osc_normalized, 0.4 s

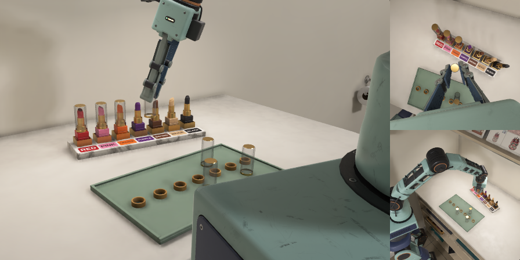R 626 -2 142, 22 26 -94, 76 -65 -1, 24. Camera -92 263 328, 84 -43 -34, -44 -90 4

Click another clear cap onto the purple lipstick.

[0.427, 0.009, 0.144, -0.007, 0.000, 0.043, 0.70]
